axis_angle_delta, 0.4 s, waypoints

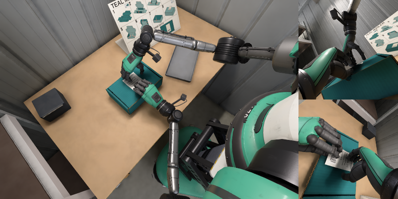R 546 -19 893, -3 -12 -99, 30 95 -12, 52, tips 15 13 124, 21 79 125, 4 80 125, -12 81 122, -28 83 109. L 484 5 899, 88 -6 -47, -48 -1 -88, 17, tips 15 -30 125, 21 -61 125, 4 -61 125, -12 -61 121, -27 -64 109. Base. Camera 213 249 1504, 29 -32 -90, -75 -66 -1

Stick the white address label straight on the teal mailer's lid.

right position: -0.1 -0.1 -0.6; rotation: -0.82 0.58 -0.03 1.0; gripper: 5.6; thumb: 0.0 0.0 0.0; index: 0.1 0.6 0.1; middle: 0.0 0.3 0.2; ring: 0.0 0.0 0.0; little: 0.0 -0.1 0.0
left position: -1.1 0.0 -0.1; rotation: 0.03 0.89 -0.45 0.1; gripper: 1.7; thumb: 0.0 0.1 0.0; index: 0.0 0.1 0.0; ring: 0.0 0.0 0.0; little: 0.0 0.0 0.0
base: 0.0 0.0 0.0
